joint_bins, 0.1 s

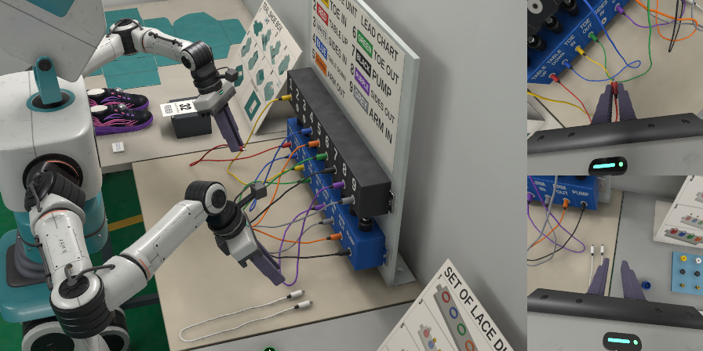R joints 128 88 -120 128 -104 73 -138, 450 -378 1022, 50 -1 -87, -2 -100 0, 26. L joints 90 45 -81 111 84 -78 26, 498 122 1013, 29 -25 -93, -64 -77 1, 12. Torso joints 381. Base. Camera 144 -1413 2047, 22 78 -58, 96 -28 -2

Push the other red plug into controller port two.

128 128 128 128 128 128 128 52 135 121 129 113 125 118 148 1 128 128 128 128
